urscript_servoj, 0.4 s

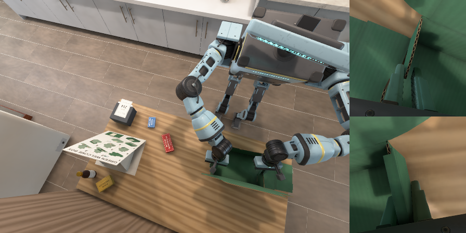R joints 130 21 -118 82 -94 56 -122, 643 -123 823, 32 3 -95, 9 -100 0, 12. L joints 124 24 -102 95 -113 78 -90, 603 112 857, 41 12 -91, 26 -97 -1, 12. Torso joints 360. Base. Camera 742 -244 1771, -31 -18 -94, -33 94 -7
servoj([2.2706, 0.3728, -2.0585, 1.4257, -1.6414, 0.9848, -2.1219]) # right
rq_move(226) # right
servoj([2.1602, 0.4209, -1.7823, 1.6531, -1.9772, 1.3677, -1.5672]) # left
rq_move(227) # left
set_torso([0.360])
set_base([0.000, 0.000, 0.0000])

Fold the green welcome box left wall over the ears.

servoj([2.2629, 0.3667, -2.0690, 1.4261, -1.6676, 0.9693, -2.0981]) # right
servoj([2.2504, 0.5202, -1.6925, 1.6602, -1.7636, 1.4581, -1.7748]) # left
set_base([0.000, 0.000, -0.0001])
